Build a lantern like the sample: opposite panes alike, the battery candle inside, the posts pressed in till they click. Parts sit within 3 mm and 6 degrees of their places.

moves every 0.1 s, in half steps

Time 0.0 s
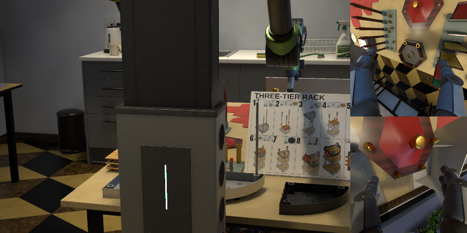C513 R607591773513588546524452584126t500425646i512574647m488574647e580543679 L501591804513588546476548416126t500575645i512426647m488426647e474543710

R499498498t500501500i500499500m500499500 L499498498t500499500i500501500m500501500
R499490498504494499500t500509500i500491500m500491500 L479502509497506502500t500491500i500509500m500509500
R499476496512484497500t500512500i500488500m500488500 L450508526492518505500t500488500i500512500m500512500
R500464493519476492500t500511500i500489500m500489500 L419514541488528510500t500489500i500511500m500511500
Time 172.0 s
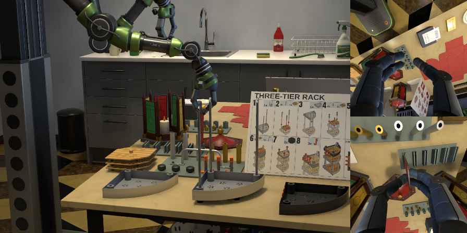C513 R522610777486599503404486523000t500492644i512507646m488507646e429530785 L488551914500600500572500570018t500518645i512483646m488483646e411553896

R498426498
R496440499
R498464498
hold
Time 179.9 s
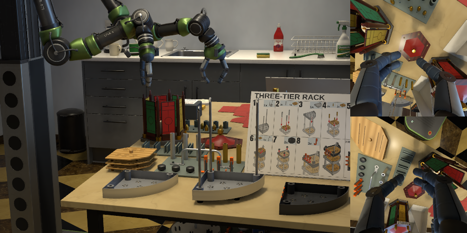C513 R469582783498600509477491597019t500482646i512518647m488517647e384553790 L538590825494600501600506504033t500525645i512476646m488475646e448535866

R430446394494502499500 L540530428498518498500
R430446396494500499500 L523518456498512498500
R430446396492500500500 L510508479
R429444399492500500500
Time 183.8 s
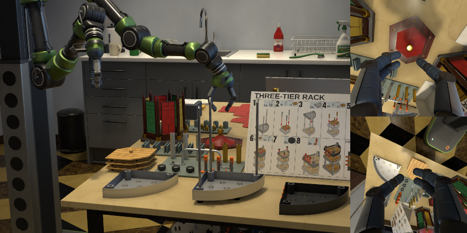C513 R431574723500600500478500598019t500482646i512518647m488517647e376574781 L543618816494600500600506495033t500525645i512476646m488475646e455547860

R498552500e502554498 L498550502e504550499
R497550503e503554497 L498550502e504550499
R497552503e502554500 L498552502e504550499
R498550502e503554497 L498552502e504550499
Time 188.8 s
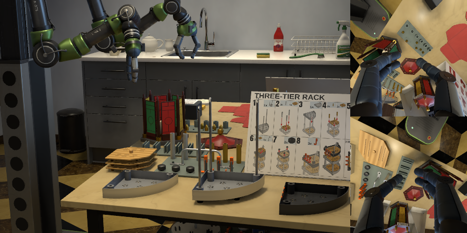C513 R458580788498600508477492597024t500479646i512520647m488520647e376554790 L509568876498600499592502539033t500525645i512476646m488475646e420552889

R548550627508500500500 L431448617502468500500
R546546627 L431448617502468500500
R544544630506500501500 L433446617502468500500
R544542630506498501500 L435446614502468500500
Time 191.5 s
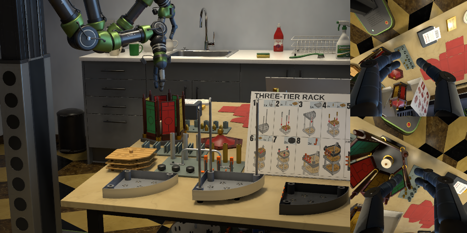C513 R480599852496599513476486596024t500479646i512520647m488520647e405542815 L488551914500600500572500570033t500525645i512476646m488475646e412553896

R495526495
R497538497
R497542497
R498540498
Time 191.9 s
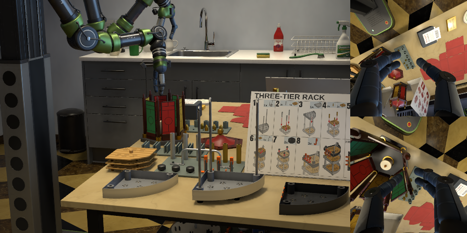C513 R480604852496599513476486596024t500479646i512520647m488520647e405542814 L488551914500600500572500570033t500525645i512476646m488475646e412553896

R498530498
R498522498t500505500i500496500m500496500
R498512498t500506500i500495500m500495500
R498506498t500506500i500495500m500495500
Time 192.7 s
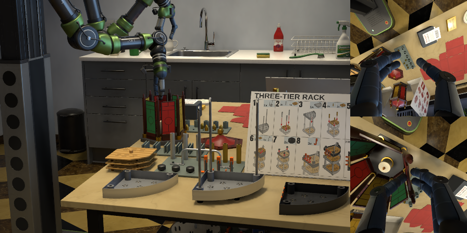C513 R480609852496599513476486596006t500489646i512512647m488512647e406542815 L488551914500600500572500570033t500525645i512476646m488475646e412553896

Rt500506500i500495500m500495500
Rt500501500i500495500m500495500
Rt500506497i500495498m500496498
R496500499t500516491i500488494m500489494
Rt500525484i500482490m500483490
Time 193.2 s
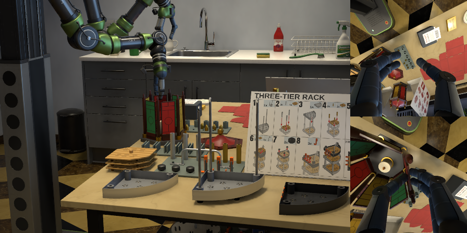C513 R480609852496599513476486596000t500492646i512508647m488509647e406542815 L488551914500600500572500570033t500525645i512476646m488475646e412553896

R498498498t500525484i500481490m500481490
R498486498
R498476498t500523486i500480490
R498464498
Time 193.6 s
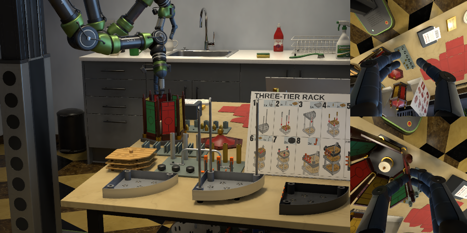C513 R480608852496599513476486596000t500494644i512508646m488509646e405542814 L488551914500600500572500570033t500525645i512476646m488475646e412553896

R498460498
R498464498
R498472498
R498482498
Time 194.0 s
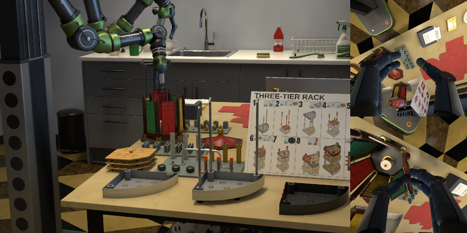C513 R480603852496599513476486596000t500494644i512508646m488509646e405542814 L488551914500600500572500570033t500525645i512476646m488475646e412553896

R498488498
hold
hold
hold
hold
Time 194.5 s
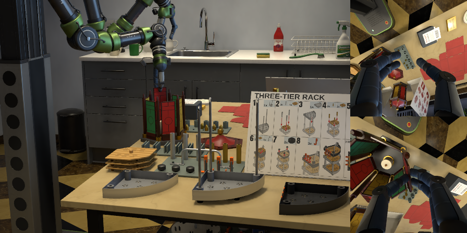C513 R480601852496599513476486596000t500494644i512508646m488509646e405542814 L488551914500600500572500570033t500525645i512476646m488475646e412553896

hold
R498498500502502500500
R498498500502504500500
R498502500
R498506498500504500500
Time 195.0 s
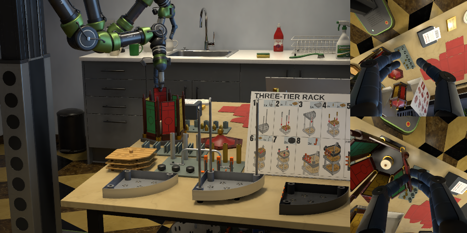C513 R480601852497599514478486596000t500494644i512508646m488509646e405542814 L488551914500600500572500570033t500525645i512476646m488475646e412553896

R496510499
R496510499
R496512499
R498512500
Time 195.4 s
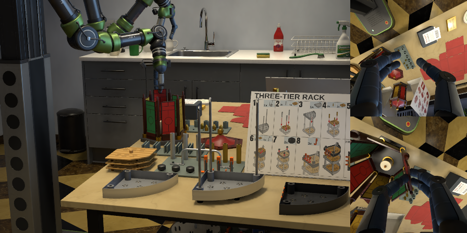C513 R480603852497599514479486597000t500494644i512508646m488509646e405542814 L488551914500600500572500570033t500525645i512476646m488475646e412553896

R498512500
R498512500
R496512501
R496510501t500522487i500479489m500480490
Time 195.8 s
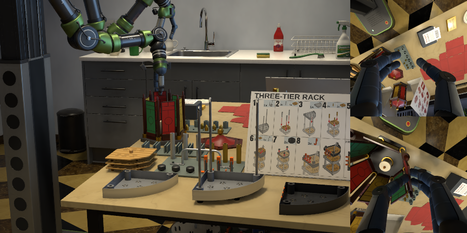C513 R480605852497599514479486597000t500494644i512508646m488509646e406542815 L488551914500600500572500570033t500525645i512476646m488475646e412553896

R496510501500500498500
R498512500
R498512498
R498512498
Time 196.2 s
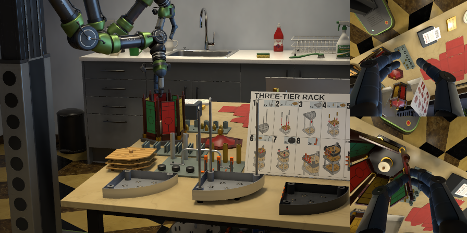C513 R480608853497599513479486597000t500494644i512508646m488509646e406542815 L488551914500600500572500570033t500525645i512476646m488475646e412553896

R498512498
R498512500
R498510500
hold
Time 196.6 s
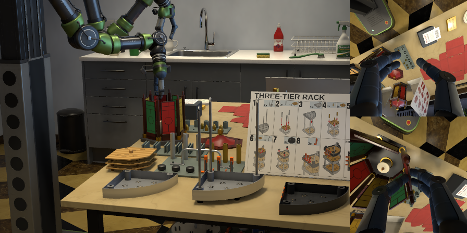C513 R480610853497599514479486597000t500494644i512508646m488509646e406542815 L488551914500600500572500570033t500525645i512476646m488475646e412553896

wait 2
R495500497498500500500t500517491i500484492m500485493
Rt500506498i500494498m500495498
Rt500499500i500501500m500501500
Rt500498500i500502500m500502500
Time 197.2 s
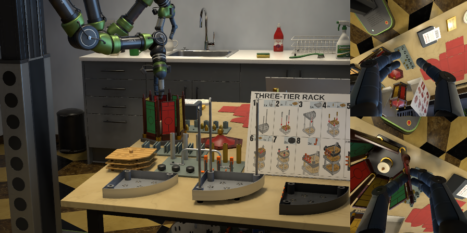C513 R480610853497599513479487597001t500492645i512510647m488510646e406541815 L488551914500600500572500570033t500525645i512476646m488475646e412553896

R498500498t500497500i500503500m500503500
Rt500496500i500504500m500504500
Rt500491500i500507500m500507500
Rm500505500
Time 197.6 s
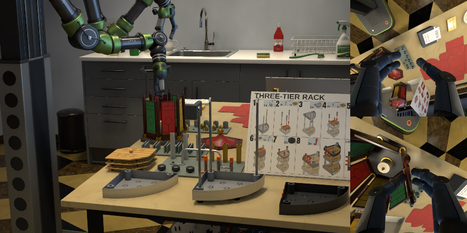C513 R480610853497599513479487597013t500485645i512515647m488516646e406541815 L488551914500600500572500570033t500525645i512476646m488475646e412553896

R496496499
R496492499
R496486499
R497476495 L500500492
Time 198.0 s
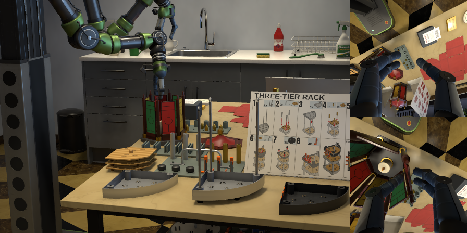C513 R480609853497599513479487597018t500482645i512518647m488517646e406541815 L488551914500600500572500570033t500525645i512476646m488475646e412553896

R495454479 L515512466500502500500
R492436455 L533528434500506500500
R487432421 L549540405500514500500
R483442391 L556546390500522500500
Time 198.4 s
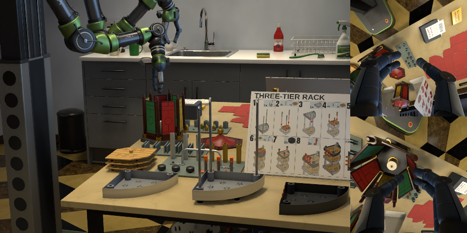C513 R479599845497599513479487597019t500482645i512518647m488517646e403544812 L494556904500600500575501566033t500525645i512476646m488475646e413553894

R477454374 L560550383500526500500
R473460367498500500500 L560550381498528500500
R467462368496500499500 L562550382498530500500
R463462369494500499500 L562550382498530500500
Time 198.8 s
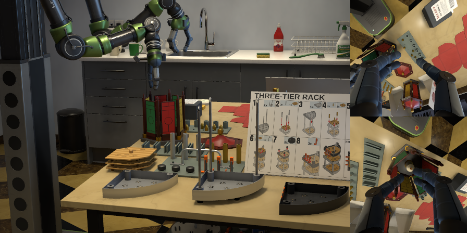C513 R475593824498599512479488597019t500482645i512518647m488517646e395549802 L505564885499600500585501553033t500525645i512476646m488475646e417552891

R458460372494500499500 L562550382498530500500
R454458373494500499500 L562548382498530500500
R450456374494500499500 L562548382498530500500
R447456377494500499500 L562548382498530500500
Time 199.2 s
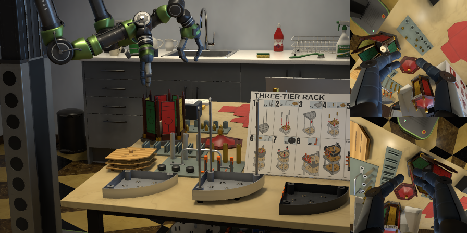C513 R468586803498600509478491597019t500482645i512518647m488517646e386552794 L515573866497600500592502538033t500525645i512476646m488475646e424550886

R445454377491500498500 L562548382498530500500
R443452379 L564548382498530500500
R442452382494500499500 L564548382498530500500
R440450382494500499500 L565548384498528500500
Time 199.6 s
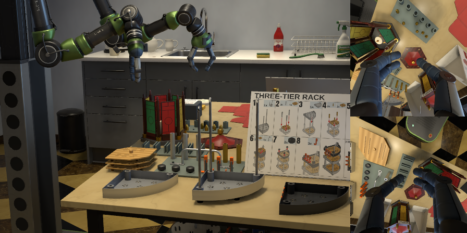C513 R459578783499600506478494597019t500482645i512518647m488517646e377554790 L526581846496600500597504522033t500525645i512476646m488475646e434546878

R440450382492500500500 L563548384498528500500
R440448382492500500500 L563548384498530500500
R440448384492500500500 L562548388498530500500
R440448384494500499500 L559546393498528500500
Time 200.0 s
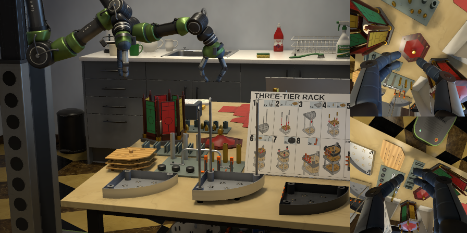C513 R450570763500600503478497598019t500482645i512518647m488517646e371554788 L537589827495600501600505506033t500525645i512476646m488475646e445538869

R440448386494500499500 L550540409498524500500
R440446384 L540530430498518500500
R440446384496500499500 L526518458
R442444386 L512508479498506498500
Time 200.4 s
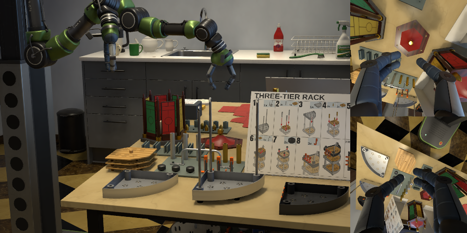C513 R442563746500600501478499598019t500482645i512518647m488517646e370554787 L543594816494600501600506497033t500525645i512476646m488475646e454528861

R445444389
R448446395
R456454409
R464464430
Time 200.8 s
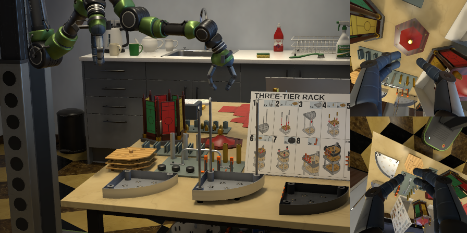C513 R433553727501600501478499598019t500482645i512518647m488517646e375554783 L543595815495600500600505495033t500525645i512476646m488475646e455527860

R476476456
hold
hold
hold
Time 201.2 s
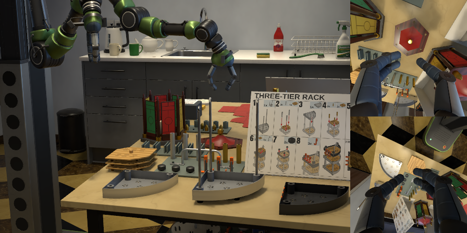C513 R431551723500600500478500598019t500482645i512518647m488517646e377554780 L544595815495600500600505495033t500525645i512476646m488475646e455527860

R498498502
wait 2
L498498502
R499500504 L499498504
R499500506
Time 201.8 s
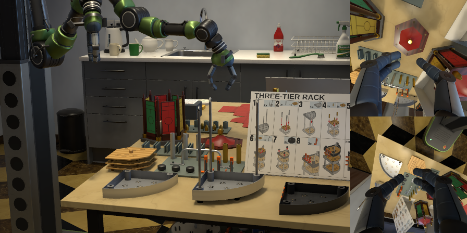C513 R431551723500600500478500598019t500482645i512518647m488517646e377554780 L544595815495600500600505495033t500525645i512476646m488475646e455527860

hold
R499498504
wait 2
R498502502 L497500503
R498510502e502510500 L497510503e503506497
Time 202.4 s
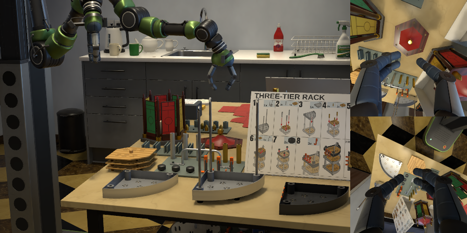C513 R431551723500600500478500598019t500482645i512518647m488517646e377554780 L544595816495600500600505495033t500525645i512476646m488475646e455527860

R498524502e503526497 L497524503e503520497
R498540502e502542498 L498540502e505536497
R498556502e498552500 L498554502e505544497
R498562502e497554503 L498562502e505546497
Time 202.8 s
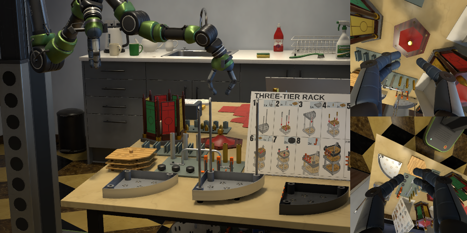C513 R431557723500600500478500598019t500482645i512518647m488517646e376559781 L543601816495600500600505495033t500525645i512476646m488475646e455532860

R498560502e497554503 L498560502e505548497
R497556503e500554500 L498554502e505548497
R497554503e502554500 L498552502e503550497
R497552503e503554497 L497552503e503550497
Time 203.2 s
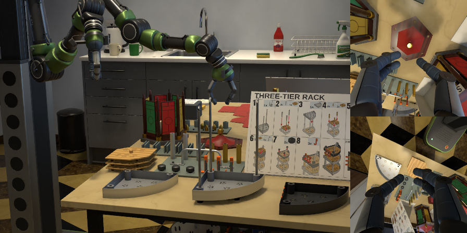C513 R431567723500600500478500598019t500482645i512518647m488517646e375568781 L544611816494600500600506495033t500525645i512476646m488475646e455541860

R498552500e503554497 L498552502e503550497
R498552500e503554497 L498552502e503550497
R498552500e503554497 L498552502e503550497
R498552502e503554497 L498552502e503550497
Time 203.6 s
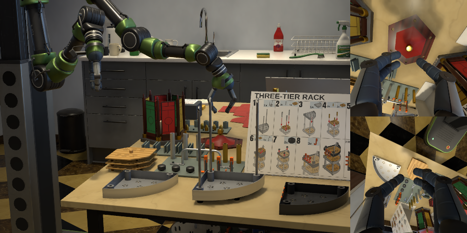C513 R431576723500600500478500598019t500482645i512518647m488517646e375577781 L544619816495600500600505495033t500525645i512476646m488475646e455550860

R498550502e503554497 L497550503e503550497
R498552502e503554497 L496552501e503550497
R498550502e503554497 L496550501e503550497
R498544502e509552494 L498542500e503550497
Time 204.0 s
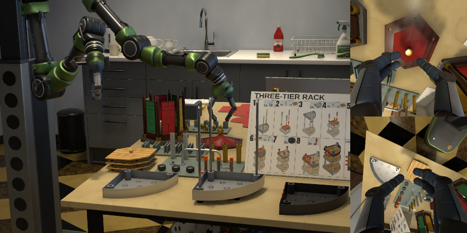C513 R431584723500600500478500598019t500482645i512518647m488517646e375585781 L543627816495600500600505495033t500525645i512476646m488475646e455559860

R498530502e510544492 L498528502e502542500
L498514502
hold
hold
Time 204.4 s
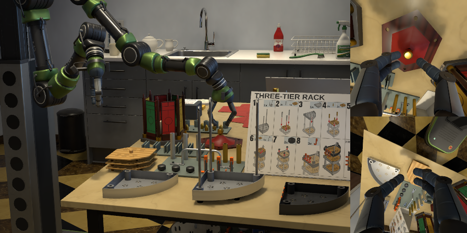C513 R431589723500600500478500598019t500482645i512518647m488517646e377591780 L544632816495600500600505495033t500525645i512476646m488475646e455565860

hold
L498512502
L498526502
L499538504
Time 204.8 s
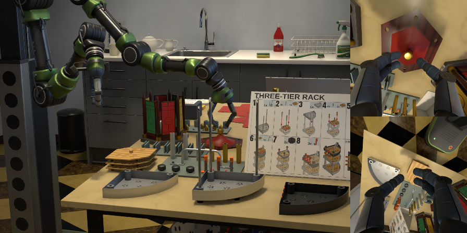C513 R431589723500600500478500598019t500482645i512518647m488517646e377591780 L543634816495600500600505495033t500525645i512476646m488475646e455564860

L499540504
L497532503
L497522503500500500500t500496500i500503500m500503500
L496512501i500504500m500504500
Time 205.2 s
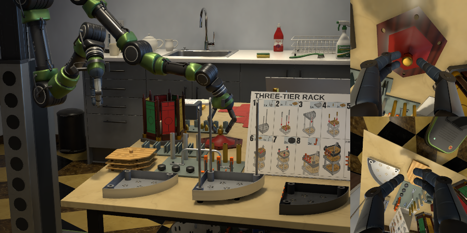C513 R431589723500600500478500598019t500482645i512518647m488517646e377591780 L543639816494600500600506495032t500524645i512476646m488476646e456563860

L498506502t500496500m500504500
Lt500496500i500504500m500504500
Lt500496500i500504500m500504500
Lt500496500i500504500m500504500
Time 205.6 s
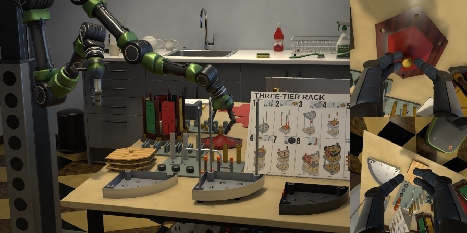C513 R431589723500600500478500598019t500482645i512518647m488517646e376591780 L544640816494600500600506495021t500519645i512481646m488480646e457562859

Lt500496500i500504500m500504500
Lt500496500i500504500m500504500
Lt500499500i500499500m500500501
Lt500494497i500504498m500504498
L498496500t500488494i500509496m500509496
L498480500t500484493i500513496m500513495
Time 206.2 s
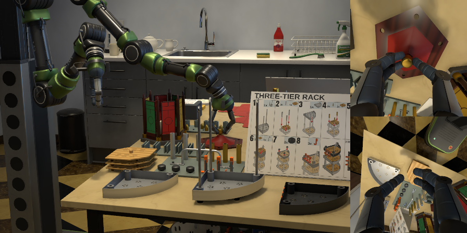C513 R431589723500600500478500598019t500482645i512518647m488517646e376591780 L544640816494600500600506495014t500515644i512484646m488483646e457562859

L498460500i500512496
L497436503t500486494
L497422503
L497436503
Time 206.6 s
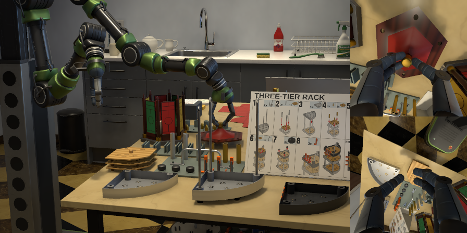C513 R431589723500600500478500598019t500482645i512518647m488517646e377591780 L543631816495600500600505495013t500514644i512485646m488483646e455565860

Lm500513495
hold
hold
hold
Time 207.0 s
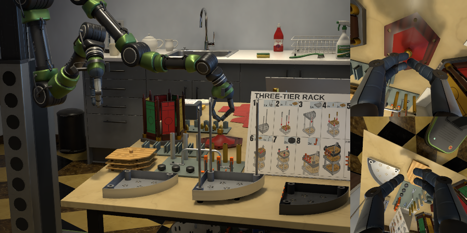C513 R431589723500600500478500598019t500482645i512518647m488517646e377591780 L543628816494600500600506495000t500504640i512493643m488493643e454565861

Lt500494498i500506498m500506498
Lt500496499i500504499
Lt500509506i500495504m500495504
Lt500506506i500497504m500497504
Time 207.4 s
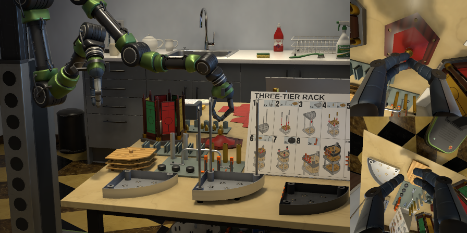C513 R431589723500600500478500598019t500482645i512518647m488517646e377591780 L543628816494600500600506495000t500506642i512492645m488492644e455565861

Li500499503
Lt500499502i500503501m500502501
L498500502t500511500i500491500m500491500
L498504502t500517500i500484500m500485500
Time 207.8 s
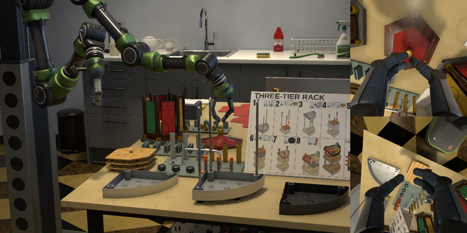C513 R431589723500600500478500598019t500482645i512518647m488517646e377591780 L543628816494600500600506495008t500513646i512488647m488487646e455565861

L498510500
L498512500t500509500
L498512500i500496500m500496500
L498512500
